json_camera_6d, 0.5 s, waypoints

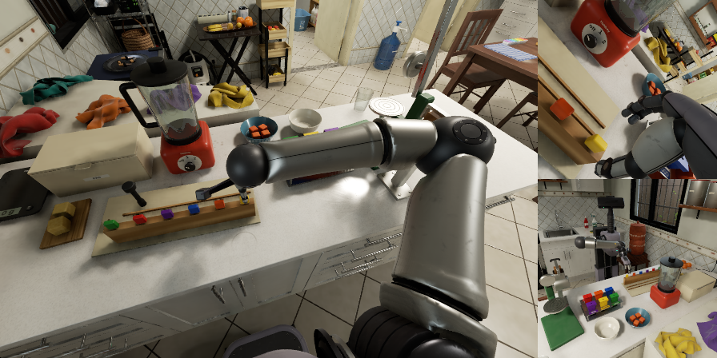R -66 21 532, 0 64 77, -23 -75 62, 59, tips 12 3 104, 20 75 106, 5 75 105, -8 34 55. Base. Head -16 50. Camera 563, 0 -64 -77
{"arm": {"position": [-0.066, 0.021, 0.532], "rotation": [-0.974, 0.175, -0.142, -0.225, -0.751, 0.621], "gripper": 0.059, "thumb": [0.012, 0.003, 0.104], "index": [0.020, 0.075, 0.106], "middle": [0.005, 0.075, 0.105], "ring": [-0.008, 0.034, 0.055]}, "base": [0.000, 0.000, 0.000], "head": [-0.283, 0.880]}

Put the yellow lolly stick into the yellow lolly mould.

{"arm": {"position": [-0.066, 0.051, 0.566], "rotation": [-0.974, 0.175, -0.142, -0.226, -0.750, 0.622], "gripper": 0.032, "thumb": [0.012, 0.017, 0.105], "index": [0.020, 0.059, 0.106], "middle": [0.005, 0.060, 0.105], "ring": [-0.008, 0.034, 0.055]}, "base": [0.000, 0.000, 0.000], "head": [-0.282, 0.879]}
